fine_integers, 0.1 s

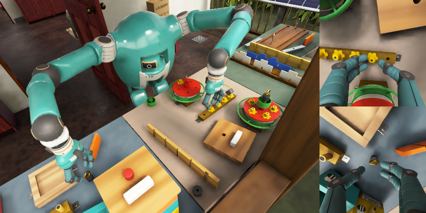R 584 -489 72, 3 0 -100, -76 65 -2, 34, tips 0 -26 146, 12 25 146, -12 25 146. L 540 90 53, -1 0 -100, 22 -98 0, 23, tips 0 21 146, 12 -20 147, -12 -19 147. Base. Camera 995 -331 654, -67 25 -70, 44 89 -10
58449,-48933,7176,-13109,28266,-161,3399,0,-2613,14550,1152,2505,14629,-1151,2487,14636,54007,9046,5261,-31194,-3412,101,2275,0,2051,14565,1152,-1962,14660,-1152,-1906,14672,0,0,0

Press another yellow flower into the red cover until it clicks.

58456,-48930,7150,-13110,28270,-159,3427,0,-2608,14556,1151,2541,14638,-1152,2523,14644,54006,9046,3961,-31242,-2906,113,2299,0,2031,14540,1152,-1959,14683,-1151,-1895,14677,-1,-5,-1
